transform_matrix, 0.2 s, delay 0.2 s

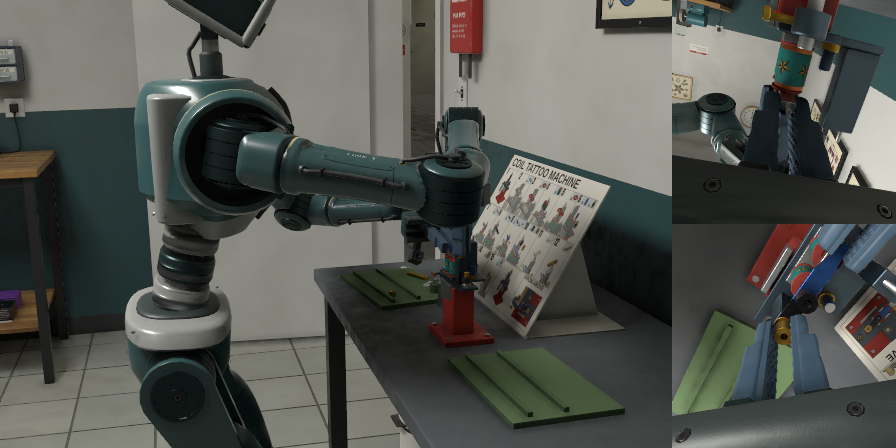R 435 -94 1020, -1 0 -100, 68 73 0, 12. L 433 -23 1006, 1 -99 -17, 100 1 0, 9. Base. Camera -25 -1442 1379, 17 96 -22, 98 -18 -3
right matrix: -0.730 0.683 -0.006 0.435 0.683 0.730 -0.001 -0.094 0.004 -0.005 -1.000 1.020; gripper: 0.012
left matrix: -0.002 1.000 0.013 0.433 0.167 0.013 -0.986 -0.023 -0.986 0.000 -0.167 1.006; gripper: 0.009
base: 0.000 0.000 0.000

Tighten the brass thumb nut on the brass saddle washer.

right matrix: -0.203 0.979 -0.007 0.435 0.979 0.203 -0.006 -0.095 -0.005 -0.009 -1.000 1.020; gripper: 0.000
left matrix: -0.003 1.000 0.013 0.433 0.167 0.013 -0.986 -0.023 -0.986 -0.001 -0.167 1.006; gripper: 0.006
